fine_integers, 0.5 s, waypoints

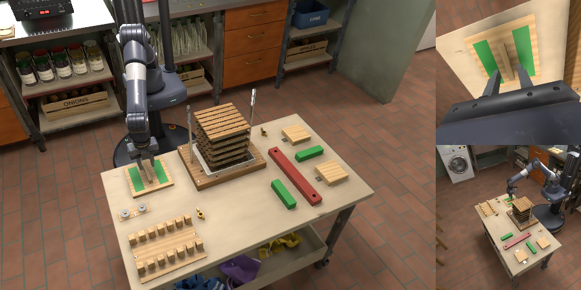R 599 -171 79, 0 0 -100, 0 100 0, 38. Base. Camera 1510 -292 1055, -64 31 -70, 42 91 1
59914,-17138,7948,-74,-31412,3,3766,0,0,0

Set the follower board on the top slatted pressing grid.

59686,-17267,4100,-75,-31405,0,3766,0,1,0
